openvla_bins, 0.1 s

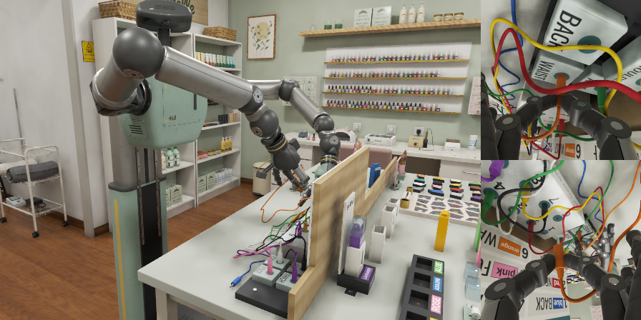R 176 71 981, 49 72 49, -51 -23 83, 5, tips 0 -14 145, 23 78 145, 0 9 146, -23 78 145. L 295 154 1141, -16 91 -39, 98 9 -20, 0, tips 0 8 144, 23 -87 141, 0 -10 146, -23 -82 143. Base. Camera 1323, 1 -97 -23

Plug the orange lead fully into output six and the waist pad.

129 128 128 128 128 128 0 128 128 128 128 128 128 128 128 128 128 128 128 128 127 127 128 128 128 0 128 129 128 128 127 127 128 126 129 128 128 128 128 128 128
